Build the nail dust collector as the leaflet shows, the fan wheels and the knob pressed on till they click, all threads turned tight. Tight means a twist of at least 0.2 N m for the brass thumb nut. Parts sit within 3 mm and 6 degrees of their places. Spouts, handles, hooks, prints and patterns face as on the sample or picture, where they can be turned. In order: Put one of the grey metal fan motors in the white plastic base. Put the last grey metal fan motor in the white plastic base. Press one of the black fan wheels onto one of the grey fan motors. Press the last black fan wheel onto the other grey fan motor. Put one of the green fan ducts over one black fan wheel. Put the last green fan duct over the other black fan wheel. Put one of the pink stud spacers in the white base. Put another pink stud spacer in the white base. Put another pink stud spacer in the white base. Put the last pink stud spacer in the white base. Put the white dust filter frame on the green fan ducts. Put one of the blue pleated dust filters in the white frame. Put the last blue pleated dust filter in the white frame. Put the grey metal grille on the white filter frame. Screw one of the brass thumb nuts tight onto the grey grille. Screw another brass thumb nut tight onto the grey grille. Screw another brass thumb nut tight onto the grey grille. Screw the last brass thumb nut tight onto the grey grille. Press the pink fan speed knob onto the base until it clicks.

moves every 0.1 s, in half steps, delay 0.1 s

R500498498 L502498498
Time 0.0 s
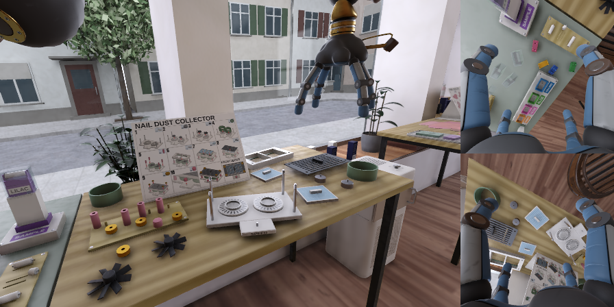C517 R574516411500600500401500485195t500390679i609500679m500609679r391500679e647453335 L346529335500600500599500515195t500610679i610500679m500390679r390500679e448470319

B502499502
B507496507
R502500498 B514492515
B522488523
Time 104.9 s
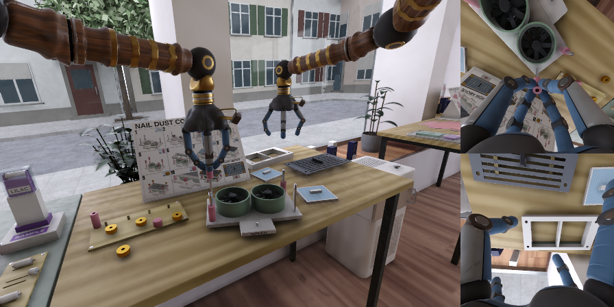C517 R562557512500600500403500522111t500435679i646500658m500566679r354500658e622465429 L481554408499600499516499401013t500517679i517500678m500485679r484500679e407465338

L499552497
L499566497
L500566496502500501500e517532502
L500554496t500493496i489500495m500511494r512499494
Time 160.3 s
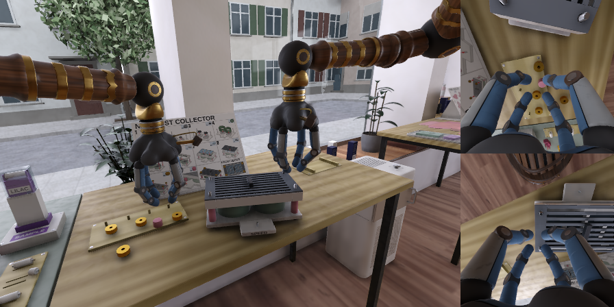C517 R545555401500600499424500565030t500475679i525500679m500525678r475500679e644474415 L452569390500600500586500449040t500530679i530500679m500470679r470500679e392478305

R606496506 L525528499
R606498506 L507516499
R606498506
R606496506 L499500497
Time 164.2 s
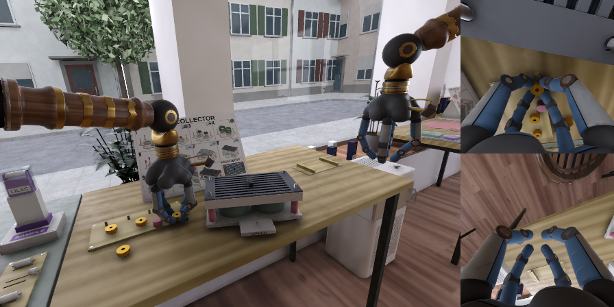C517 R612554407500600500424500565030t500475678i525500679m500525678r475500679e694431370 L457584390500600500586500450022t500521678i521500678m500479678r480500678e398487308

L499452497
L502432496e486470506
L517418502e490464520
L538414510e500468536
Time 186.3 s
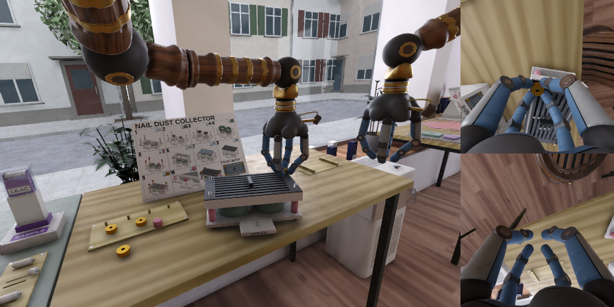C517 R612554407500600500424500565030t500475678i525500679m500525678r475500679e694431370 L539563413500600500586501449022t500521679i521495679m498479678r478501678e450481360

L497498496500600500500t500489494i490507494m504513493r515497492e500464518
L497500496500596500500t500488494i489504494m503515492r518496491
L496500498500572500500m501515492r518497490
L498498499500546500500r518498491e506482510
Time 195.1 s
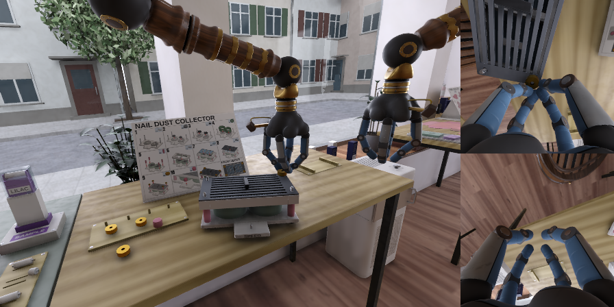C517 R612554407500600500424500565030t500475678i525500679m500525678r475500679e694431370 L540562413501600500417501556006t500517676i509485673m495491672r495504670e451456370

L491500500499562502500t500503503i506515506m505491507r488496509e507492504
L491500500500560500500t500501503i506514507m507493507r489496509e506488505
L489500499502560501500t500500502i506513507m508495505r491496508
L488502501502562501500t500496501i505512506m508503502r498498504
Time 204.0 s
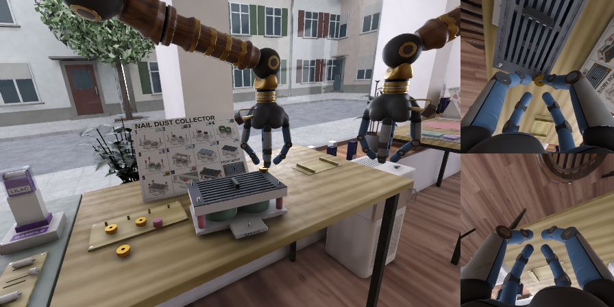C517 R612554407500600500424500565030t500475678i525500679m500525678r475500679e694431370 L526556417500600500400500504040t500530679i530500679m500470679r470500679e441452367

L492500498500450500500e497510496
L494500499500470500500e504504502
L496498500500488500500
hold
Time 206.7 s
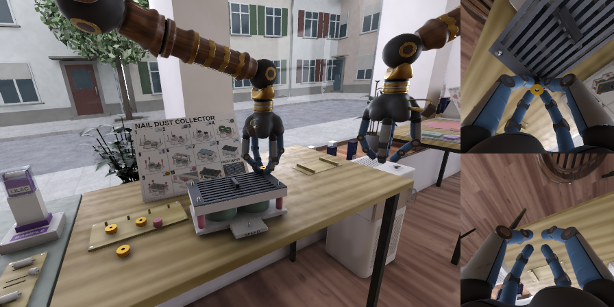C517 R612554407500600500424500565030t500475678i525500679m500525678r475500679e694431370 L524563418500600500406500466024t500521678i522500679m500478679r479500679e440457365

hold
L499498497500526500500t500485491i477500486m500525485r523500486
L499498497500552500500t500483490i474500484m500528483r526500484e508488506
L499496497500560500500t500483490i474500484m501528483r527499484
L499496497500560500500i475502485
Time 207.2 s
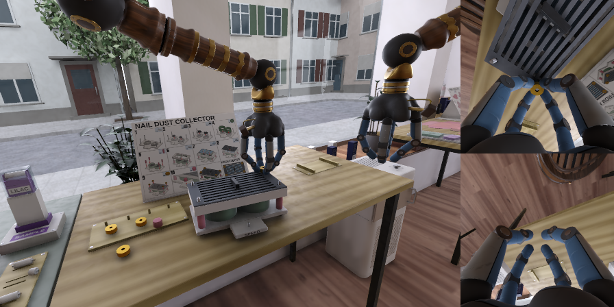C517 R612554407500600500424500565030t500475678i525500679m500525678r475500679e694431370 L524563418500600500401500485022t500520678i521498678m498479679r479502678e441456366

L499496497500560500500i475505485m506527484r526494484e506488505
L499496497500558500500i476508485m508526484
L499496497500544500500i476511485m511526484r525489484
L499498497500500500500i477514486m514526485r524487485
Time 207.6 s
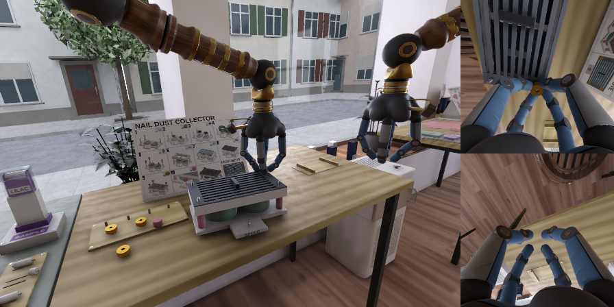C517 R612554407500600500424500565030t500475678i525500679m500525678r475500679e694431370 L524563418500600500404500529020t500520678i519492677m492480678r481506677e441454367

Li477515486r524485485
Li477516485m516526484r524485485
hold
Lt499483490i476517484m516526483r524484484
Lt499484491i476515485m513526484r523486485
L500498496500500500500t500492496i488504494m504513494r511496494
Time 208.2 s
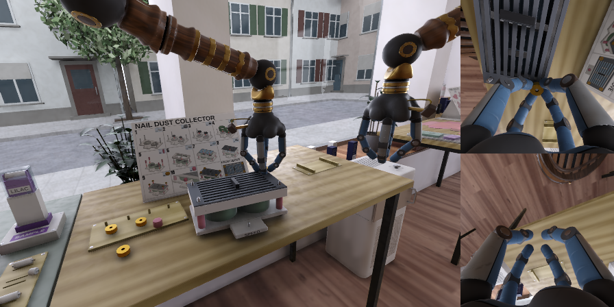C517 R612554407500600500424500565030t500475678i525500679m500525678r475500679e694431370 L524563418500600500404500528020t500520678i520494678m494480678r481505678e441455366

L500498496500498500500t500501500i500499500m499500500r500501500
Li501499500m500499500r499501500
L499498497t500501500i501500500m501498500r499500500
L499498497500500500500t500502499i502500499m501498499r499499499
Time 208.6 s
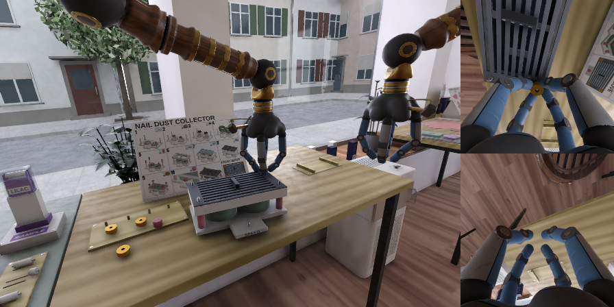C517 R612554407500600500424500565030t500475678i525500679m500525678r475500679e694431370 L524563418500600499403500526023t500522678i521494678m492479679r479506678e441455366

Lt500503499i503500499m501497499r498499499
Lt500507500i507503500m504492500r493497500
Lt500505501i507504501m505493501r492496501
Lt500504501i505505501m505495501r494496501
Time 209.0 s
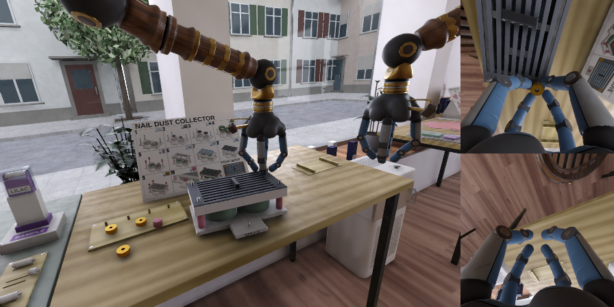C517 R612554407500600500424500565030t500475678i525500679m500525678r475500679e694431370 L524563418500600499404500526031t500526677i524494677m494475678r476504677e441455366

L497490496i502503501
L496478496i501502501m502500500e498482504
L478466489502482501500
L455462482500460500500m501500500
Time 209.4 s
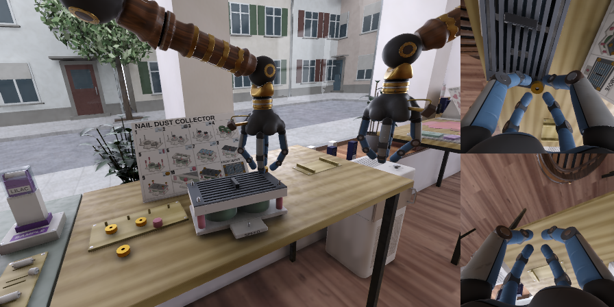C517 R612554407500600500424500565030t500475678i525500679m500525678r475500679e694431370 L523560417500600500403500525040t500530678i530499679m499470679r470501678e440453366

L428472473501444498500
L406490465500436500500e422496455
L397500460500434500500e418498446
L394500461500434500500e418502439
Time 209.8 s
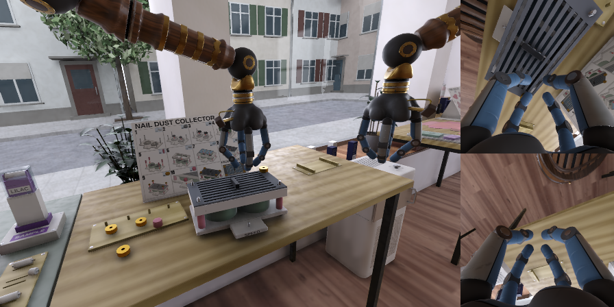C517 R612554407500600500424500565030t500475678i525500679m500525678r475500679e694431370 L506555412500600501402500482040t500530678i530500679m500470679r470501678e426450359

L397502460498432499500e426504439
L397502460497432501500
L396500462499434502500
L397500460500434500500e434506425
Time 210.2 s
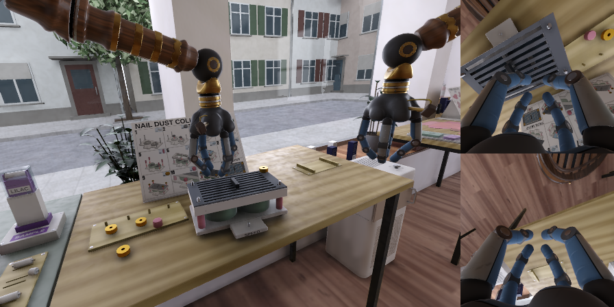C517 R612554407500600500424500565030t500475678i525500679m500525678r475500679e694431370 L484556403500600500424500436040t500530678i530500679m500470679r470501678e408450344

L397504460500434500500e440506423
L396506462498434499500e445508421
L399516461498434499500e453514423
L401528462499434502500e461522425
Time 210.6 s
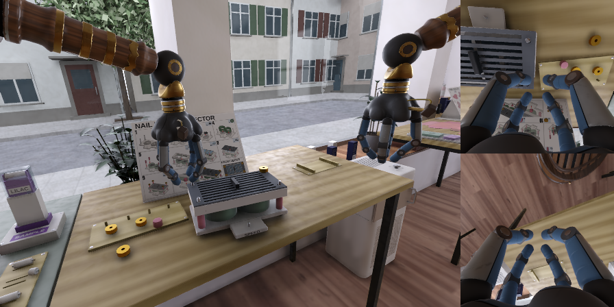C517 R612554407500600500424500565030t500475678i525500679m500525678r475500679e694431370 L461557395501600500465500406040t500530678i530500679m500470679r470501678e394452326

L404538464499434502500e468530426
L406542465499434502500e474534427
L418546468500438500500e483538436
L433550473500446500500e490536448
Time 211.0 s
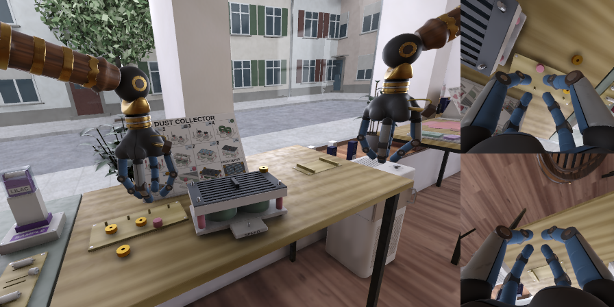C517 R612554407500600500424500565030t500475678i525500679m500525678r475500679e694431370 L440566388500600500515500401040t500530678i530500679m500470679r470501678e386458309

L457544483499462502500
L479530492501482503500
L496516496
hold
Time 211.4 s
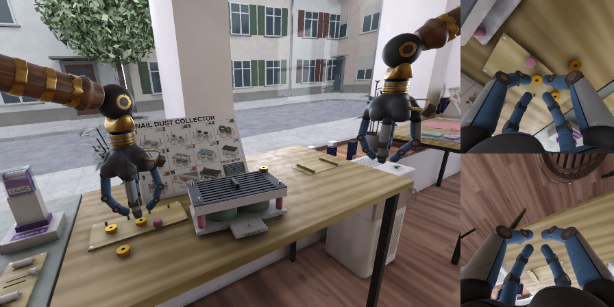C517 R612554407500600500424500565030t500475678i525500679m500525678r475500679e694431370 L432574385500600500537500407040t500530678i530500679m500470679r470501678e385464301

L499498497500500500500
L499498497
hold
L501510498
L501522498
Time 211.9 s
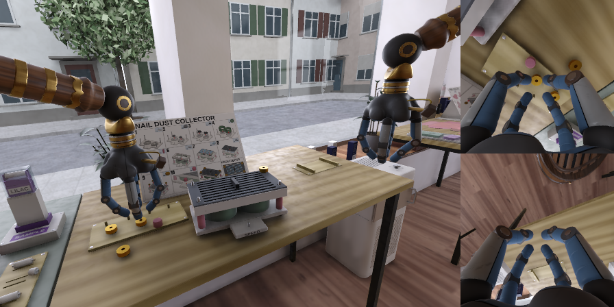C517 R612554407500600500424500565030t500475678i525500679m500525678r475500679e694431370 L432575385500600499538499407040t500530678i530500679m500470679r470501678e385465301

L501532498
L501538498t500499500i498500500m500502500r501499500
L499534497502498501500t500496500i495500500m500505500r504499500e508516506
L499522497i495500500
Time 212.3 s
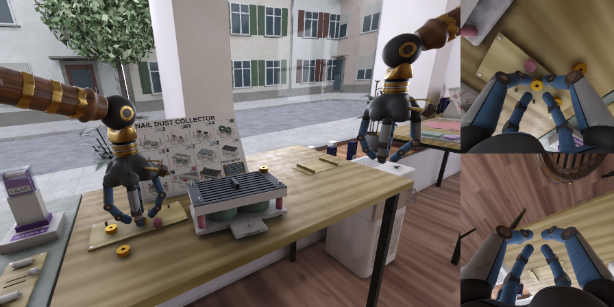C517 R612554407500600500424500565030t500475678i525500679m500525678r475500679e694431370 L433581385500600499537499407039t500529678i530500679m500471679r470500678e387469301

L499510497t500496501i494500500m500505500r504500501
Lt500496500i494500500m500505500r504500500
Lt500495500i495500500m500505500r505500500
Lt500495500i494500500m500506500r506500500
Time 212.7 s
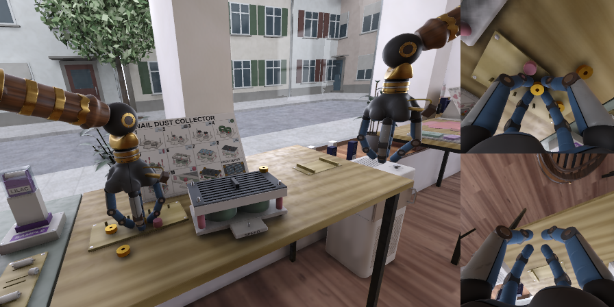C517 R612554407500600500424500565030t500475678i525500679m500525678r475500679e694431370 L433584385500600500538500408029t500524679i523500679m500476679r475500679e387470302

Lt500499499i497500499m500503499r502500499
Lt500495497i491500495m500509495r508500495
Lt500490494i485500491m500515491r515500491
Lt500488493i482500490m500517490r518500490
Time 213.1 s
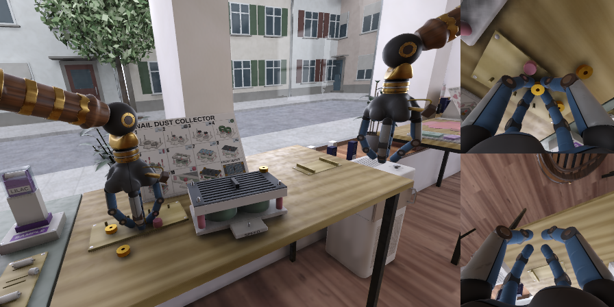C517 R612554407500600500424500565030t500475678i525500679m500525678r475500679e694431370 L433584385500600500538500408025t500523679i521500679m500479679r477500679e387470302

Li483500491m501516491r517499491
L499492497t500489494
L499482497i484501491
L501466498
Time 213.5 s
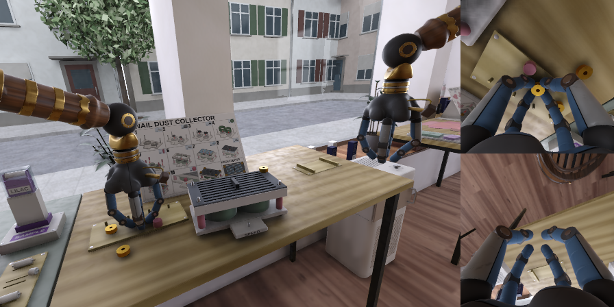C517 R612554407500600500424500565030t500475678i525500679m500525678r475500679e694431370 L432584385500600500538500408022t500522678i519499678m499480678r477501678e387470302

L506450496
L524438492500484500500e493478501
L546434487500464500500e496486503
L566442484500450500500e505504509
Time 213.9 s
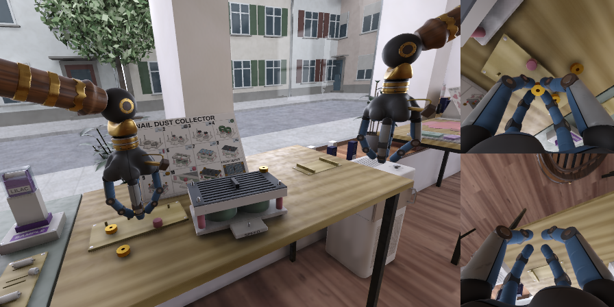C517 R612554407500600500424500565030t500475678i525500679m500525678r475500679e694431370 L435574385500600500543500410022t500522678i519500678m499480678r477501678e385466301

L579454481500442500500e512520512
L586460480498440499500e516530517
L586460480499440497500e521532521
L586462480500440500500
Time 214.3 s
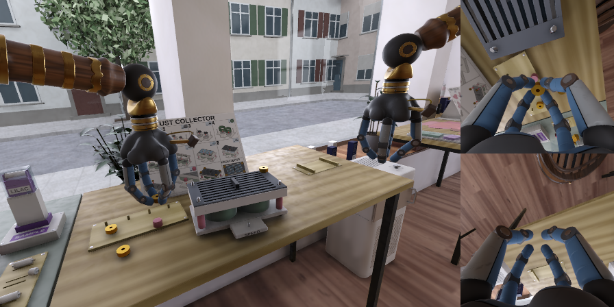C517 R612554407500600500424500565030t500475678i525500679m500525678r475500679e694431370 L451563381499600500576500435022t500522678i519500678m499480678r477501678e387469303

L584462479500440500500
L577464480500444500500
L563470485500450500500e526532524
L544480488500466500500e519520521
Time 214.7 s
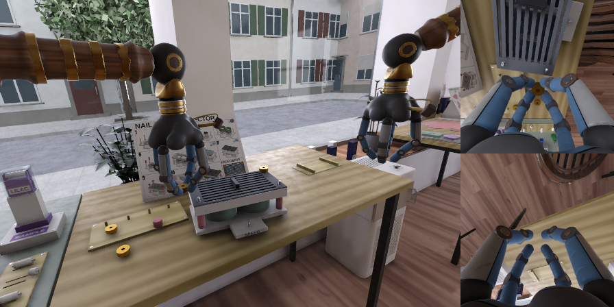C517 R612554407500600500424500565030t500475678i525500679m500525678r475500679e694431370 L469555377499600500596501474022t500522678i519500678m499480678r477501678e393478307

L527488491501482498500i484502491m502516491r517498491e512510512
L512494493
hold
L499498497
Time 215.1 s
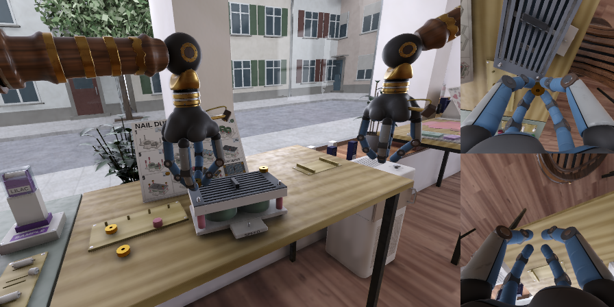C517 R612554407500600500424500565030t500475678i525500679m500525678r475500679e694431370 L476552376500600500600500491022t500522678i519500678m500480678r478500678e395480310

hold
L501500498
L499510497
L499522497
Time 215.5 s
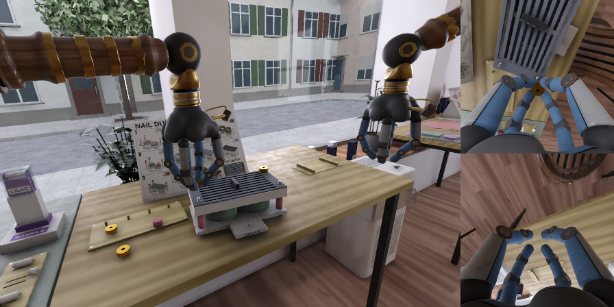C517 R612554407500600500424500565030t500475678i525500679m500525678r475500679e694431370 L476552376500600500600500490022t500522678i519500678m500480678r478500678e395480310

L498530499
L500532500500500500500
L499526497
L499516497
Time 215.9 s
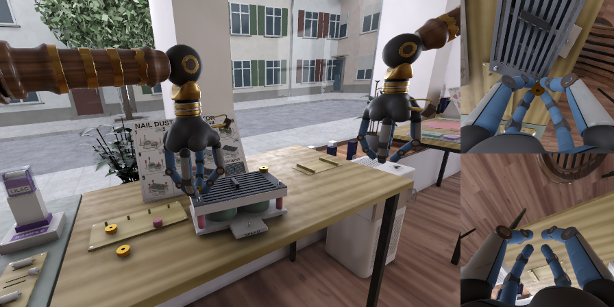C517 R612554407500600500424500565030t500475678i525500679m500525678r475500679e694431370 L476557376500600500600500490022t500522678i519500678m500480678r478500678e397483309

L499510497
L499510497
L499508497
L499502497
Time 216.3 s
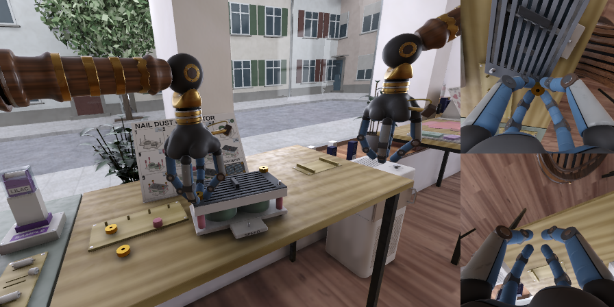C517 R612554407500600500424500565030t500475678i525500679m500525678r475500679e694431370 L476562376500600500600500490022t500522678i519500678m500480678r478500678e397485309

hold
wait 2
L500498496500544500500e491466522
L501500494500588500500t500490495i485501492m502515492r516498492
L500500496500604500500e486432538
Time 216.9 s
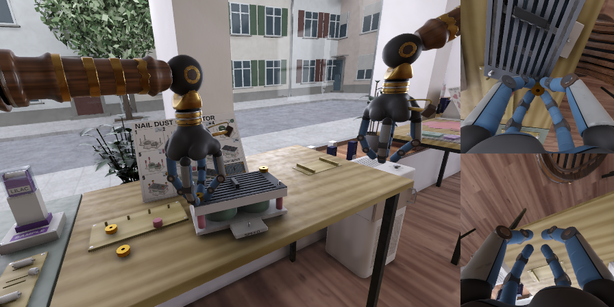C517 R612554407500600500424500565030t500475678i525500679m500525678r475500679e694431370 L476562376500600500597500477022t500522678i520500678m500480678r478500678e396482310

L500498496500604500500
L498500495500604500500e493434537
L498500495500604500500
L497500496500606500500
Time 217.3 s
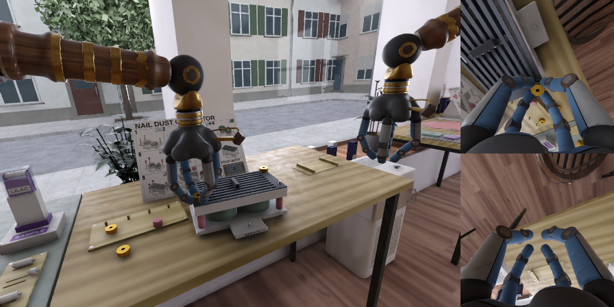C517 R612554407500600500424500565030t500475678i525500679m500525678r475500679e694431370 L477562376500600500553501415022t500522678i520500678m500480678r478500678e394468318

L497498496498604499500e503442535
L497498496498604499500m500514492r514498492
L497500496500602500500e509442536
L497500496502600501500
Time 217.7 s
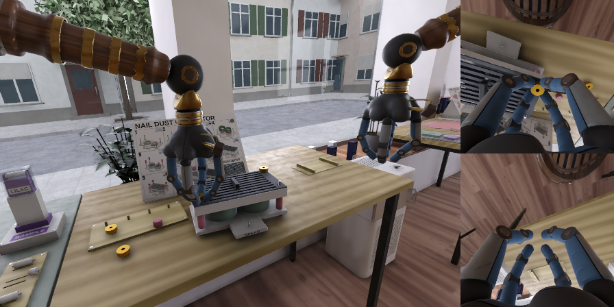C517 R612554407500600500424500565030t500475678i525500679m500525678r475500679e694431370 L477562376500600500476500403022t500522678i520500678m500479678r478500678e393456324

L497498496500600500500
L498498499500600500500e515450532
L498500499500600500500
L498498499500600500500e520452532
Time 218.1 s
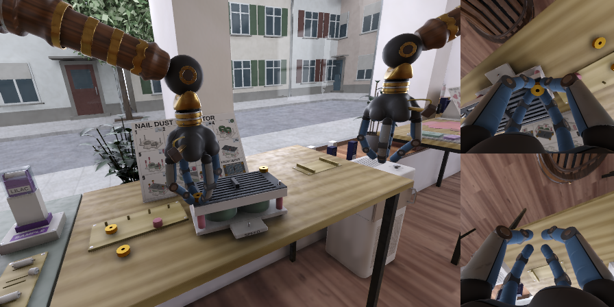C517 R612554407500600500424500565030t500475678i525500679m500525678r475500679e694431370 L477562376500600500416500446022t500521678i520500678m500479678r478500678e395444331

L498498499500598500500
L498500499502600501500e520456528
L498498499502600501500
L501498498500600500500e522460527
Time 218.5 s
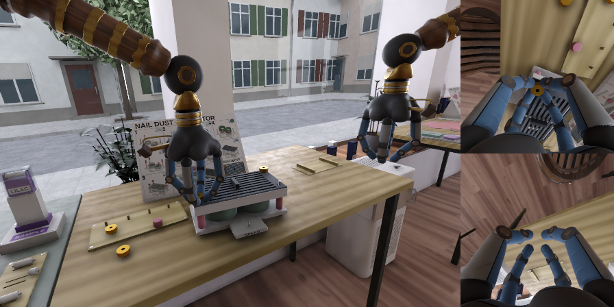C517 R612554407500600500424500565030t500475678i525500679m500525678r475500679e694431370 L476562376500600500402500519022t500521678i520500678m500479678r478499678e399434337

L501500498500600500500e528462529
L501498498500600500500
L501498498500600500500e524464523
L501498498501600498500e527464522
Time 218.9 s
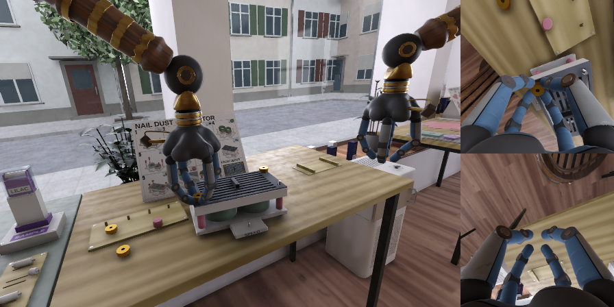C517 R612554407500600500424500565030t500475678i525500679m500525678r475500679e694431370 L476562376500600500442500581022t500521678i520500678m500479678r478500678e404425342

L501498498501600498500
L501500498500598500500t500494497i489501494m500511495r510499495e529470523
L502500496500598500500t500498499i497500499m500503499r503500499e530468524
L502500496500594500500t500501500i501500500m500499500r499500500
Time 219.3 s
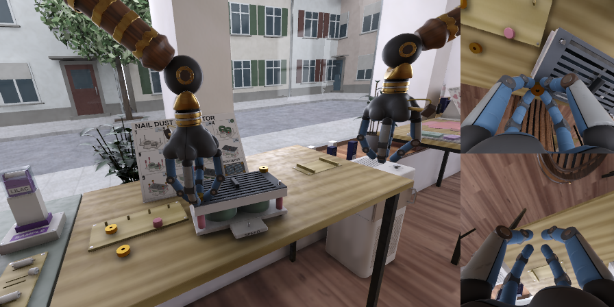C517 R612554407500600500424500565030t500475678i525500679m500525678r475500679e694431370 L476562376500600500513500599023t500521678i520500678m500479678r478500678e410417347

L502500496500534500500t500501500i501500500m500499500r499500500e489518495
L500500496501456498500t500502500i501501500m500498500r498499500
L497500496501412498500t500503500i501501499m500498499r497500500
L497500496500400500500t500505500i506500499m499495499r494500500
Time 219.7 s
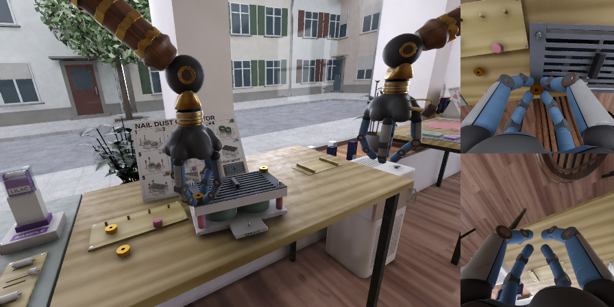C517 R612554407500600500424500565030t500475678i525500679m500525678r475500679e694431370 L477562376500600500536500593027t500523678i523500679m501476679r477500678e409418346

L499500497500400500500t500505500i507499499m500495500r494500500
L501500498500400500500r496500501e476540477
L499500497500400500500i503500501
L499498497500400500500e480536481
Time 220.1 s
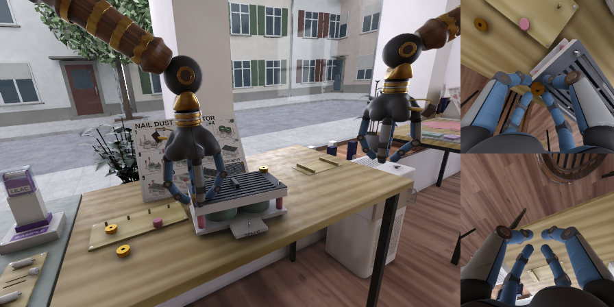C517 R612554407500600500424500565030t500475678i525500679m500525678r475500679e694431370 L476562376501600500471501596036t500528678i528500678m500472678r471500678e402428340

L499498497502400501500m500499500
L500500496500400500500i499500500
L499500497500400500500e485546477
L499500497500402500500
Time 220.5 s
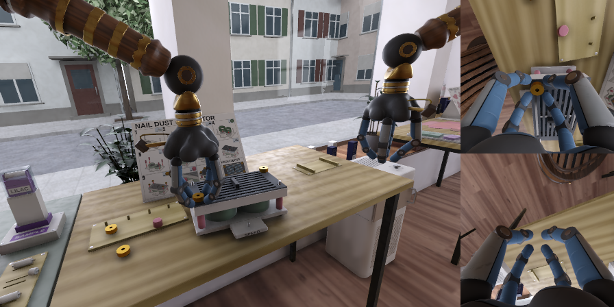C517 R612554407500600500424500565030t500475678i525500679m500525678r475500679e694431370 L477562376500600500409500540039t500529678i530500679m500471678r470500679e398437335

L501500498500402500500
L501500498500400500500e491548478
L499500497500400500500t500501501
L499498497500402500500
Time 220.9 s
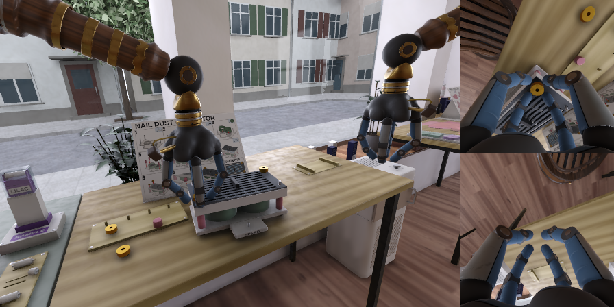C517 R612554407500600500424500565030t500475678i525500679m500525678r475500679e694431370 L477562376500600500406500466039t500529678i530500679m500471678r470500679e395447329

L497498496500400500500e495552473
L500500496501398503500
L499500497501396503500e502558474
L501500498500396500500
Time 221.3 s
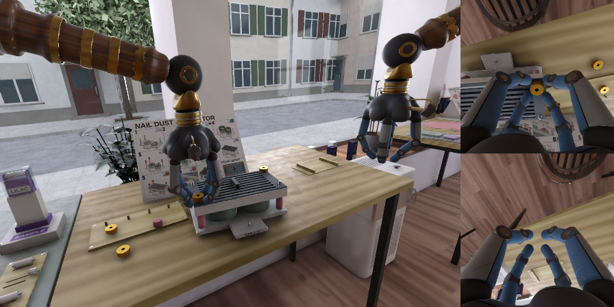C517 R612554407500600500424500565030t500475678i525500679m500525678r475500679e694431370 L476562376500600500455500411040t500530679i530500679m500471678r470500679e393458323

L499500497501396498500e504560469
L500500496502396501500
L499498497502396501500e511560470
L501498498500396500500
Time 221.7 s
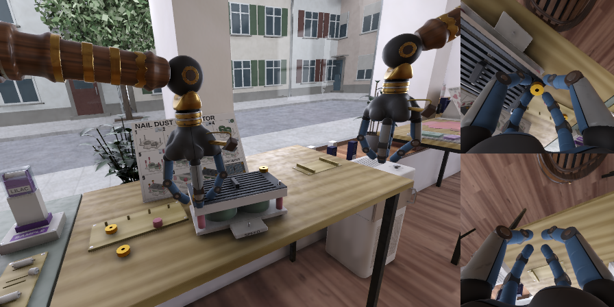C517 R612554407500600500424500565030t500475678i525500679m500525678r475500679e694431370 L476562376500600500533500405040t500530679i530500679m500471678r470500679e394472316

L499500497500396500500t500497500i498500500m500501501r502500500e518564469
L499502497500394500500t500494500i495500500m500504501r505500500
L499500497502394501500i495500500m500505500e527568469
L500500496502426501500t500494500i494500500m500506500r505500500
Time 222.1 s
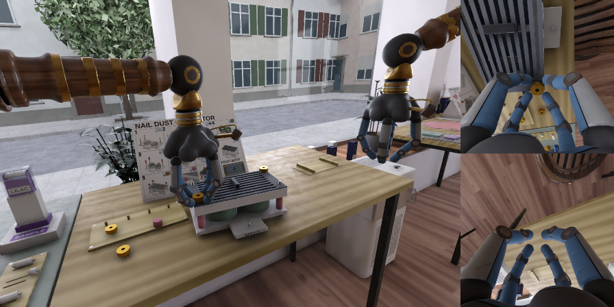C517 R612554407500600500424500565030t500475678i525500679m500525678r475500679e694431370 L476562376500600499591499458036t500527679i528500679m500471679r472500679e398487308

L499498497500468500500t500494500i494500500m500506500r505500500
Lt500496500i494500500m500506500r505500500
Lt500500499i499500499m500503499r506500500
L499500497501504503500t500495497i494500497m500506497r505500498
